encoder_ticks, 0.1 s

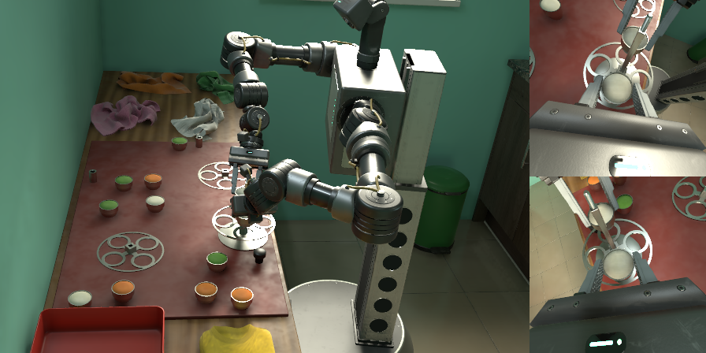R joints 97 -10 -101 104 -36 -16 -68, 370 249 127, 4 70 -71, 100 -6 0, 51. L joints 108 94 -109 130 -52 24 -120, 358 359 126, 20 -68 -71, -96 -28 0, 51. Torso joints 661. Base. Camera 321 1813 1083, 0 -87 -50, -100 -4 8
3149,1938,902,3231,1637,1867,1277,51,3282,3122,803,3528,1452,2324,681,51,661,0,0,2048

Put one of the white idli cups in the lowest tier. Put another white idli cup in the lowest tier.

3144,1939,900,3231,1639,1864,1274,43,3278,3122,798,3527,1457,2321,677,43,660,0,0,2048
